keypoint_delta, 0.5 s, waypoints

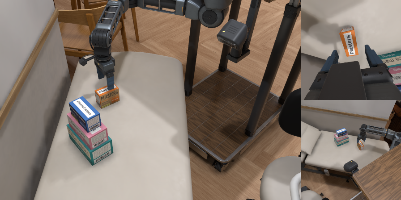R -190 875 1062, -1 100 0, 55 0 -83, 82. Camera 1004, 1 68 73, 100 -1 0

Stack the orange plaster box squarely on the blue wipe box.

R501510502496500500500501503
